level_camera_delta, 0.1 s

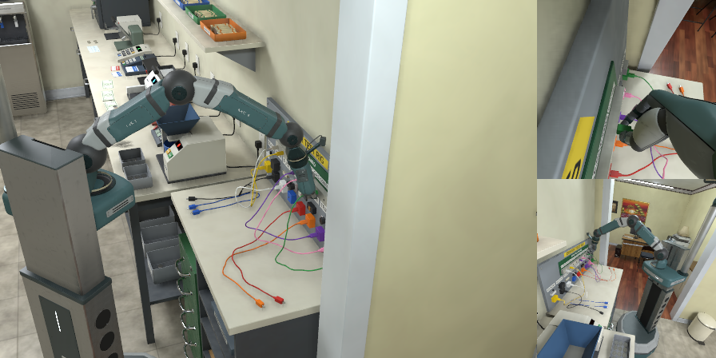R 152 944 1575, 31 72 62, 4 64 -77, 0, tips 9 41 122, 16 62 126, 6 45 63. Base. Camera 2007, 0 50 87, 100 0 0

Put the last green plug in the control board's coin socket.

R504500503499496495501t510524489i505467484m500500500 B500500500
